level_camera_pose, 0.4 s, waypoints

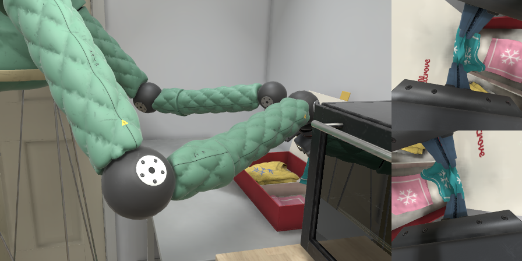R 384 329 945, 54 75 37, 76 -63 17, 3. L 368 329 1023, 65 75 -11, -76 63 -18, 3. Base. Camera 506, 0 26 97, 100 -1 0
R596582486554575537576437517003 L592582506565575489424563482003 B500500500

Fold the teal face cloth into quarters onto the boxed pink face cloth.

R600590487559571538572432516000 L596590507569571490428567483001
